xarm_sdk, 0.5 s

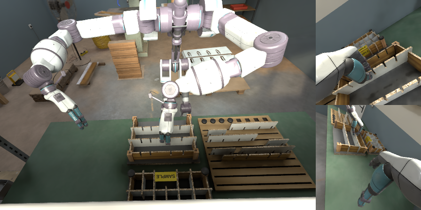R 623 -576 186, 0 0 -100, 66 75 0, 119, tips 21 -14 152, 30 130 154, 6 130 155. L 710 -128 97, 5 -7 -100, -100 5 -5, 1, tips 21 -47 153, 29 -69 155, 5 -68 154. Base. Camera 1139 -123 772, -70 -4 -71, 1 100 -6
right.set_servo_cartesian([623.5, -575.8, 186.3, -179.8, 0.2, 138.6])
right.set_gripper_position(850)
right.move_thumb(21.3, -13.6, 151.9)
right.move_index(29.9, 129.6, 153.6)
right.move_middle(5.8, 130.3, 154.5)
left.set_servo_cartesian([710.2, -127.6, 97.3, -176.9, -4.0, -93.0])
left.set_gripper_position(8)
left.move_thumb(21.1, -46.9, 153.5)
left.move_index(29.4, -68.9, 154.5)
left.move_middle(5.3, -68.1, 154.5)
base.move(0.0, 0.0, 0.0)

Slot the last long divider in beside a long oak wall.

right.set_servo_cartesian([623.7, -575.3, 186.4, -179.8, 0.2, 138.6])
right.move_thumb(21.2, -13.5, 151.9)
right.move_index(30.0, 129.5, 153.6)
right.move_middle(5.7, 130.2, 154.5)
left.set_servo_cartesian([709.6, -127.1, 84.2, -176.9, -4.0, -93.0])
left.set_gripper_position(0)
left.move_thumb(21.4, -58.3, 150.1)
left.move_index(29.0, -61.2, 151.9)
left.move_middle(6.3, -62.0, 151.5)
base.move(0.0, -0.1, 0.0)
